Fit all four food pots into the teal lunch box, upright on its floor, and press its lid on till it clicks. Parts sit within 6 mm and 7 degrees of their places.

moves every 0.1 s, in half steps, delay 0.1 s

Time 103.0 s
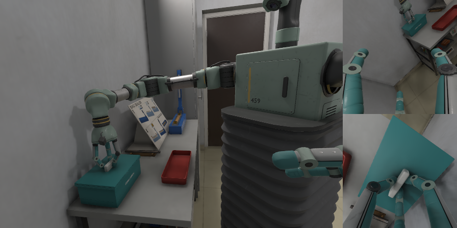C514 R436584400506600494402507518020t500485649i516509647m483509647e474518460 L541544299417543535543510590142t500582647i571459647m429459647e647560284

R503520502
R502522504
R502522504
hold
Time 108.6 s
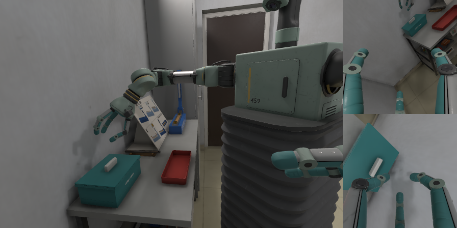C514 R436553400437574476422439514052t500466647i529517647m470517647e480510484 L541544299417543535543510590142t500582647i571459647m429459647e647560284

done
